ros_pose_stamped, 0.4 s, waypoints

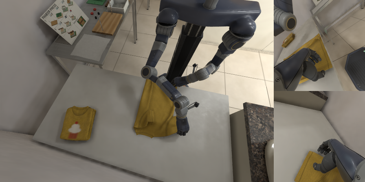R 598 43 45, -3 -2 -100, 87 50 -3, 44, tips 15 17 124, 21 76 125, 4 76 125, -13 77 122, -28 79 109. L 273 -27 42, 0 -1 -100, -9 100 -1, 36, tips 15 -23 124, 21 -73 125, 4 -74 125, -12 -72 121, -28 -74 109. Base. Camera 825 -191 943, -42 -13 -90, -25 97 -3
right_pose: {position: {x: 0.5975, y: 0.0429, z: 0.0454}, orientation: {x: -0.500, y: -0.866, z: 0.014, w: 0.007}}
right_gripper: {position: 0.0438}
right_thumb: {thumb_x: 0.0148, thumb_y: 0.0174, thumb_z: 0.1244}
right_index: {index_x: 0.0207, index_y: 0.0760, index_z: 0.1252}
right_middle: {middle_x: 0.0038, middle_y: 0.0763, middle_z: 0.1249}
right_ring: {ring_x: -0.0126, ring_y: 0.0769, ring_z: 0.1218}
right_little: {little_x: -0.0277, little_y: 0.0787, little_z: 0.1091}
left_pose: {position: {x: 0.2728, y: -0.0266, z: 0.0418}, orientation: {x: -0.045, y: 0.999, z: -0.003, w: 0.001}}
left_gripper: {position: 0.0363}
left_thumb: {thumb_x: 0.0150, thumb_y: -0.0225, thumb_z: 0.1242}
left_index: {index_x: 0.0208, index_y: -0.0734, index_z: 0.1252}
left_middle: {middle_x: 0.0038, middle_y: -0.0742, middle_z: 0.1252}
left_ring: {ring_x: -0.0123, ring_y: -0.0717, ring_z: 0.1214}
left_little: {little_x: -0.0276, little_y: -0.0739, little_z: 0.1092}
base: {forward: 0.0000, left: 0.0000, turn_left: 0.000}

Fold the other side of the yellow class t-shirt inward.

right_pose: {position: {x: 0.5971, y: 0.0431, z: 0.0175}, orientation: {x: -0.500, y: -0.866, z: 0.014, w: 0.007}}
right_gripper: {position: 0.0439}
right_thumb: {thumb_x: 0.0148, thumb_y: 0.0172, thumb_z: 0.1244}
right_index: {index_x: 0.0207, index_y: 0.0760, index_z: 0.1251}
right_middle: {middle_x: 0.0039, middle_y: 0.0763, middle_z: 0.1249}
right_ring: {ring_x: -0.0125, ring_y: 0.0770, ring_z: 0.1217}
right_little: {little_x: -0.0277, little_y: 0.0789, little_z: 0.1091}
left_pose: {position: {x: 0.2735, y: -0.0263, z: 0.0175}, orientation: {x: -0.045, y: 0.999, z: -0.003, w: 0.002}}
left_gripper: {position: 0.0310}
left_thumb: {thumb_x: 0.0151, thumb_y: -0.0262, thumb_z: 0.1239}
left_index: {index_x: 0.0208, index_y: -0.0704, index_z: 0.1252}
left_middle: {middle_x: 0.0038, middle_y: -0.0722, middle_z: 0.1251}
left_ring: {ring_x: -0.0123, ring_y: -0.0707, ring_z: 0.1214}
left_little: {little_x: -0.0275, little_y: -0.0729, little_z: 0.1092}
base: {forward: -0.0001, left: -0.0001, turn_left: 0.000}
